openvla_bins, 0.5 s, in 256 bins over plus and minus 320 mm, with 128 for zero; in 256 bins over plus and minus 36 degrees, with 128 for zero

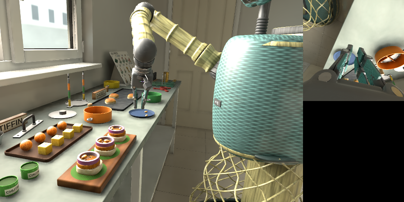R -51 5 927, -12 81 57, -99 -8 -9, 17. Camera 331, 5 -97 -24

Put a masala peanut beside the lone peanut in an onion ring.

136 125 160 129 121 118 39
